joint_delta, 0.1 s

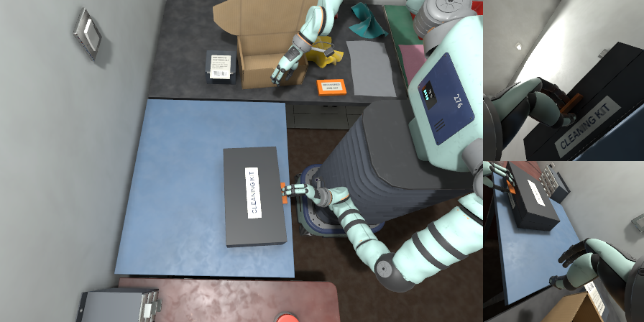R joints 79 86 -88 129 63 -38 57, 442 -215 162, 7 5 -100, 82 57 8, 29, tips 13 19 105, 17 60 105, 4 60 105. L joints 36 38 -89 95 -39 -121 161, 444 151 61, 98 4 -21, -21 0 -98, 22, tips 12 -22 104, 18 -57 105, 3 -58 105. Torso joints 265. Base. Camera 601 379 870, -2 -39 -92, -100 1 2

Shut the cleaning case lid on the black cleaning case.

R500500500500500500500510t500492500i500508500m500508500 L497502500506498497498512t500509500i499492500m500492500 B500500500
